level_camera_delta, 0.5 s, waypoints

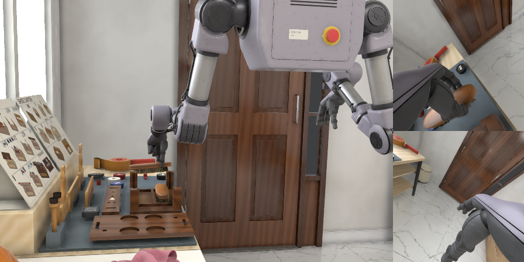R 508 145 1535, 0 100 0, -16 0 99, 96, tips 15 -12 123, 26 105 124, 5 106 125, -16 106 122, -40 102 103. L -136 325 1602, 1 100 -8, 17 -8 -98, 37, tips 15 -19 124, 23 -70 125, 5 -72 125, -12 -42 56, -28 -39 51. Base. Camera 438, 0 12 99, 100 -2 0

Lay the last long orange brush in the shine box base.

R500500500t500500500 L486435455500449502486t503469491i499515496m500516494r500500500l500500501
